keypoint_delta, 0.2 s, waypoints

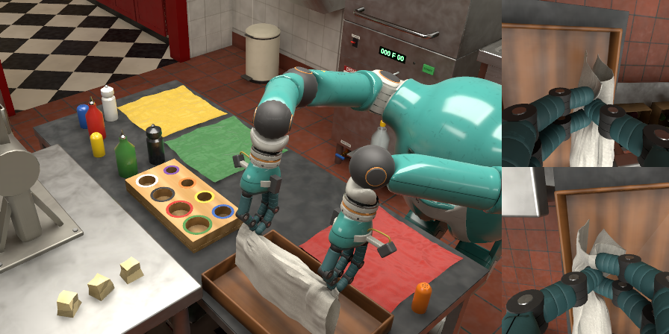R 5 720 818, -16 97 -15, 72 22 65, 0, tips 0 6 141, 12 15 144, -12 12 146. L 155 722 672, -18 97 -14, -73 -23 -65, 0, tips 0 8 144, 12 -1 144, -12 -2 146. Base. Camera 902, 0 57 82, 100 0 0

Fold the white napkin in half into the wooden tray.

R485516487494498496494500496t500519486i500486494m500476489 L486516487492498492499501498t500475485i500517490m500520488
